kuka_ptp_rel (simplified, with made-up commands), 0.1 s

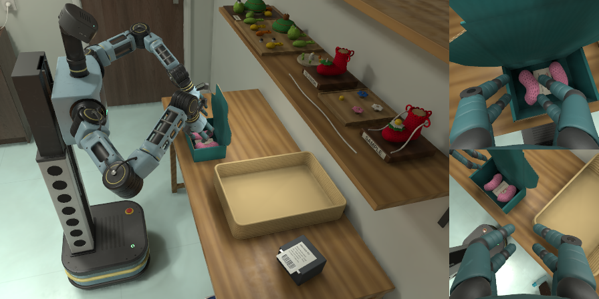R joints 62 73 -36 118 -83 90 -92, 457 -258 278, 33 33 -88, 71 -71 0, 27, tips 19 -22 131, 19 22 131, -19 22 131, -19 -22 131. L joints 106 32 -109 106 -106 63 -25, 543 68 155, 47 -10 -88, -24 -97 -2, 43, tips 19 29 131, 19 -30 131, -19 -30 131, -19 30 131. Torso joints 647. Base. Camera 211 -1249 1070, 25 72 -64, 96 -28 7

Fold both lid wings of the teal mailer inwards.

R: GRIP(27.4)
L: PTP_REL {A1 0.47, A2 1.56, A3 0.89, A4 -0.39, A5 2.86, A6 0.21, A7 -6.63}
L: GRIP(36.4)
L: SET_thumb({thumb_x 0.0, thumb_y -6.0, thumb_z -0.9})
L: SET_index({index_x 0.0, index_y 9.5, index_z -0.9})
L: SET_middle({middle_x 0.0, middle_y 9.4, middle_z -1.9})
L: SET_ring({ring_x 0.0, ring_y -9.4, ring_z -1.9})
